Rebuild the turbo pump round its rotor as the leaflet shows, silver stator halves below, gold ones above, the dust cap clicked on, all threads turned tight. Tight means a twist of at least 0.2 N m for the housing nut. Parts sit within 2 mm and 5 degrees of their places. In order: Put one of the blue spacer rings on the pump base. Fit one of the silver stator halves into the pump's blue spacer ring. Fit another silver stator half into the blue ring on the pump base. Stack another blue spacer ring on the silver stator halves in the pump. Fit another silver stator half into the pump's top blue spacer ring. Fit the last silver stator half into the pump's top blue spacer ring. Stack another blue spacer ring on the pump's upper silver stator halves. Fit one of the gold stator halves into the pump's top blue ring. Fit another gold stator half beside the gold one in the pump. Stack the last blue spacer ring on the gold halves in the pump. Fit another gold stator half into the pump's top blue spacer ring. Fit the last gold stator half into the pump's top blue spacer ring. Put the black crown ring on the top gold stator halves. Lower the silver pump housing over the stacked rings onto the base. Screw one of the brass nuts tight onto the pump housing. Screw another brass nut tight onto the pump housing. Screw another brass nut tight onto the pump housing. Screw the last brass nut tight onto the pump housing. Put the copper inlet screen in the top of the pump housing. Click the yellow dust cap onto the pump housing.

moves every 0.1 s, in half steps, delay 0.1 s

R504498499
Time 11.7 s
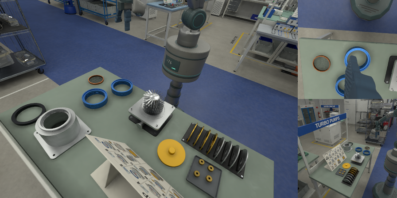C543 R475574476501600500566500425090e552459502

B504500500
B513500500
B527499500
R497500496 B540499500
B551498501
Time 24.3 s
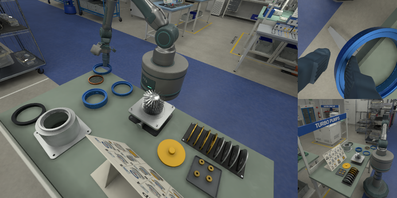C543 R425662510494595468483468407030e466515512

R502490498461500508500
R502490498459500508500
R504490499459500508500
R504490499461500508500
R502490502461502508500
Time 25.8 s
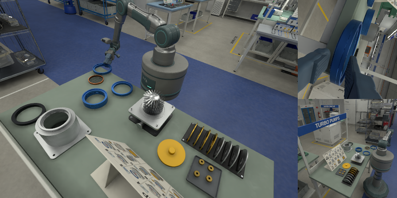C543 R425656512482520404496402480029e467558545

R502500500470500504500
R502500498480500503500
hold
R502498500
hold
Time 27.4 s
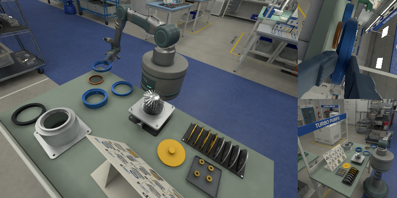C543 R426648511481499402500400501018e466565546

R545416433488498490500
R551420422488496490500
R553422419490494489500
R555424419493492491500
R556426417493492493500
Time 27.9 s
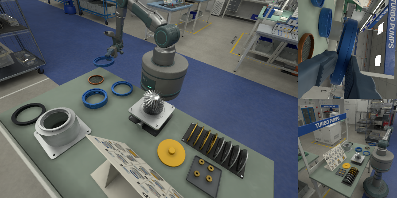C543 R438626491483494402489401508018e468538538

R558434413493490493500
R559440410493486493500
R561446408493484491500
R563454406492484489500
R566464401492482489500
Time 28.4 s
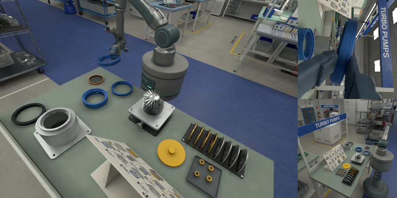C543 R452612468493491401480402510018e467524525

R566472399492480489500
R568476399495476491500
R568480399497472492500
R570482399500466498500
R570482399500464502500
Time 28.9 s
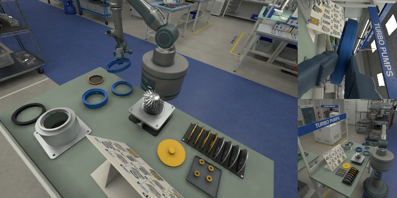C543 R466607445510489401472404508018e461520511

R567482405501462506500
R564484412501462510500
R561486420502462514500
R558488425500462516500
R554488427499464518500
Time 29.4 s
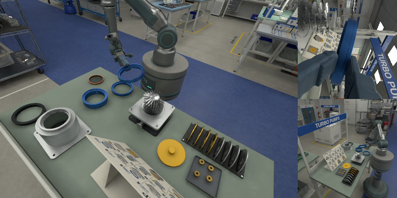C543 R482604422543494410479402496018e458514483

R550488430497466521500
R550490432497466521500
R550492432495466521500
R552494431495466521500
R553502433495468519500
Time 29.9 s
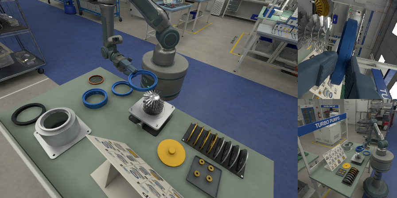C543 R496602402571505430501400494018e468506453

R556522441498472510500
R555540451498480502500
R551540464500488498500
R541530474
R526516486
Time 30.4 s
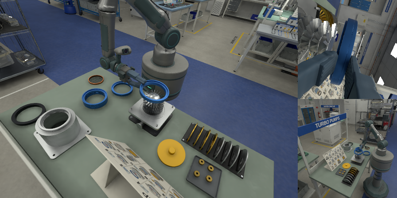C543 R508610391581508442506400495018e470511436

hold
hold
hold
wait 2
R500498500
hold
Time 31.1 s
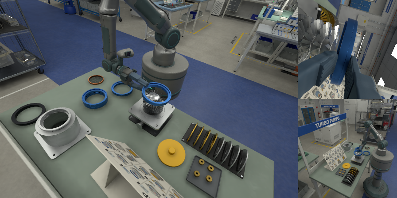C543 R509611390581508442507400495018e470512435

hold
hold
R500504502
R498512502
R496518503
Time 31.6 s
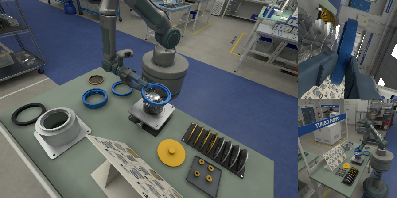C543 R509612390581508442506400495018e469513435

R496520503
R497520505495500497500
R499518504493500493500
R498518502492500489500
R500518502492500489500
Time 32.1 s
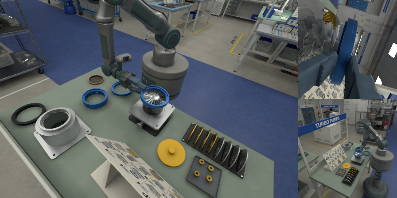C543 R508617390581504442504400498018e465519433

R500526502495500491500
R500536502495500493500
R500550502
R502554500
R502544500502502502500
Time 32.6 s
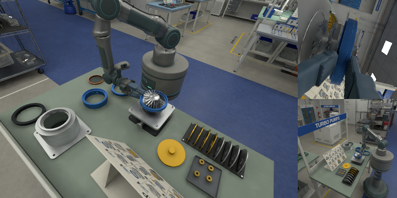C543 R507629391581497442497400502018e457536429

R504526499503502504500
R504510501503500506500
R504502501503500508500
R502500500505500507500
R502500500505500505500
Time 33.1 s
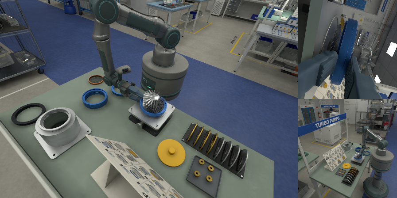C543 R508633390581504441503400498018e457536429

R504500499503498506500
R504500499503500506500
hold
hold
hold
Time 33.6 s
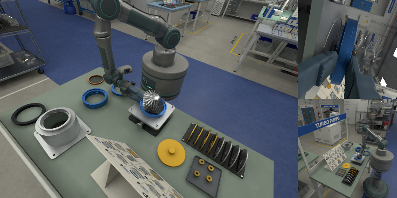C543 R508634390581508441507400495018e458533429

R502498502500500500510
R502498502500500500504
hold
hold
hold
R498500500
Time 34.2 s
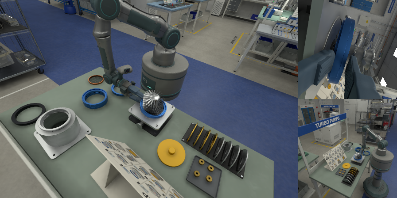C543 R508634390581508441507400495022e458533429

R494500501
R483500511
R474500518
R480500515
hold
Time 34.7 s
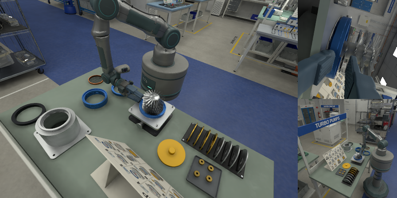C543 R504634392580508441507400495022e456534432

R508498497
R513496494
R513496494
R511498494
R507498495
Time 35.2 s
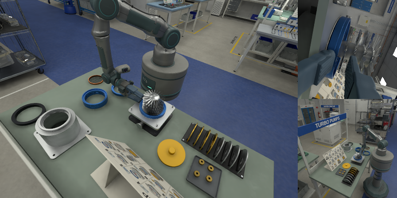C543 R505634391581508441507400495022e457534431

R508498497
hold
hold
hold
R491478507
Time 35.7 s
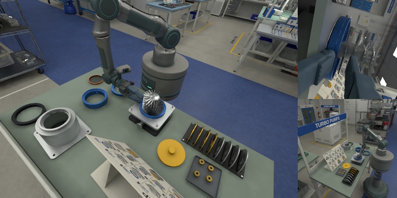C543 R506634391581508441507400495022e457534431

R480456515498498502500
R479428519497496507500
R488412516496492511500
R503420506492484517500
R512442498489478524500
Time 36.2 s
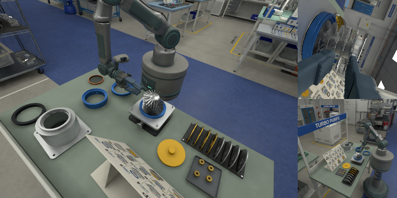C543 R502619394582512444513401498022e462520437

R519458493488476528500
R521462493488474528500
R527468492490472526500
R528476488489472524500
R534482485489470522500
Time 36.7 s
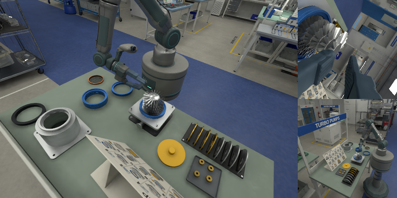C543 R507610392588528462535407512022e478504436

R538488484489468522500
R544492481491468520500
R548496481490468518500
R547500479490466518500
R547502479490466516497
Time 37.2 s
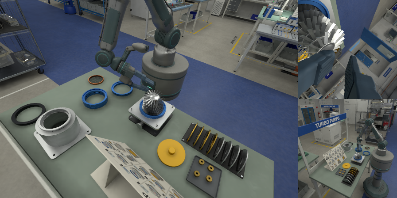C543 R517608387590542484545416532022e491497430

R549502476490466516500
R549502476488466516500
R547502477488466516500
R547502479488466514500
R547502479486466514500
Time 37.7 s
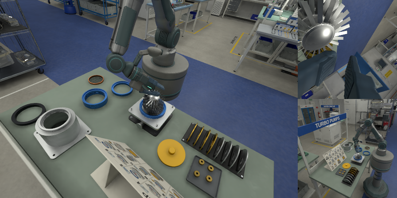C543 R531609380583555509542428555019e506496421

R547502477486466514500
R549500476486466512500
R549500475486468512500
R549502475484468513500
R549502475484466513500
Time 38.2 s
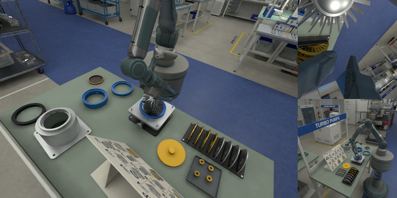C543 R543610373571566524530440574019e518495416

R551502474484466513500
R550502472483468511497
R552502470481468511500
R552502470481468511500
R554500470481468511500
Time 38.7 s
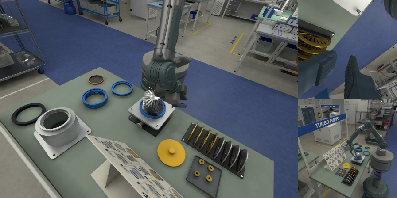C543 R556611365554577533511455588019e530495413

R554500470481468509496
R556502467481468509500
R558504467481468509500
R559502465479468509500
R561502465479468507500
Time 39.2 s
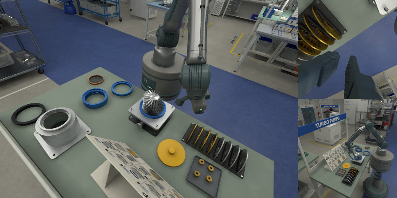C543 R570613356538587533487470594015e542497410

R561506463479468507500
R559514465481466509500
R559520465481466509500
R559522465479468509500
R559526465481468509500
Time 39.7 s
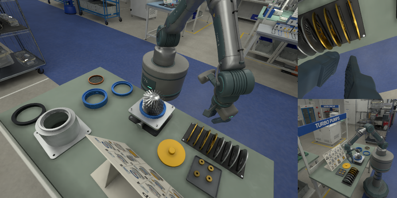C543 R586617346522594527461483591015e555502406

R559528465481466509500
R559534463481466509500
R559534463479468507500
R561536463481468507500
R563536462481466507500
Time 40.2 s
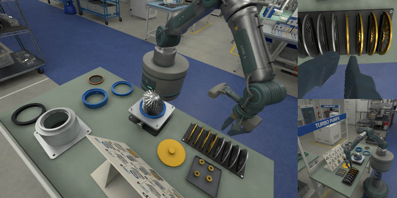C543 R601626336508598516437493577015e567511401

R563536462479466507500
R561534463479470507500
R550528470483476507500
R537520478488482504500
R519508489492490501500
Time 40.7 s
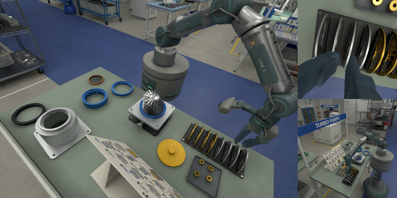C543 R614634327500600503421498561015e577520399

hold
hold
hold
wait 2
R499496504
hold
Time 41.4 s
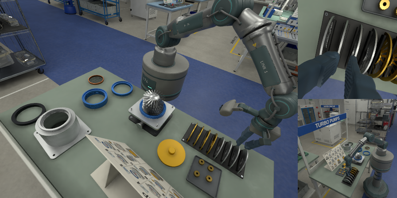C543 R615635326499600501419499559015e578521399

R499496504
hold
hold
R482508515
R461518526
R443528537
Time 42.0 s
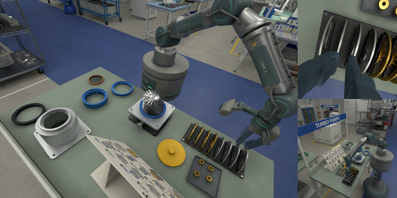C543 R614636327499600501419499559015e578520399

R443534539
R460544528
R482548515
R499542504
R502530502
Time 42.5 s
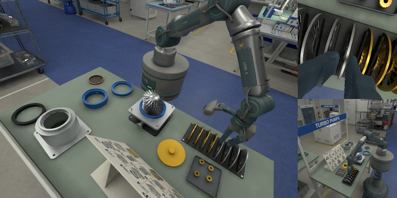C543 R603647334500600501419499559015e574519398

R504514499
hold
hold
hold
R500496502500500500485
hold
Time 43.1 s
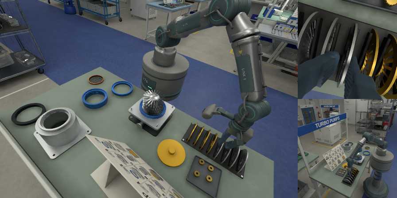C543 R604650334499600501419499559015e575521397

hold
hold
hold
hold
hold
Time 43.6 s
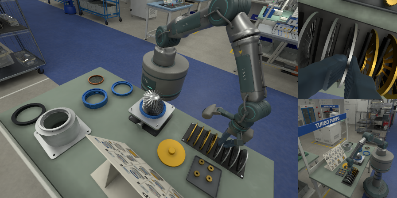C543 R604650334499600501419499559003e575521397

hold
R501476504
R501454504
R499424504
R495414505500500502500
R474420514508498511500
R454442527515496520500
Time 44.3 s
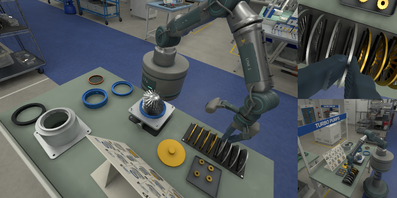C543 R603636334498600501419498559003e572512403

R438468533522496527500
R431484537523498531500
R429494537523498531500
R427496539523498531500
R425496540523500533500
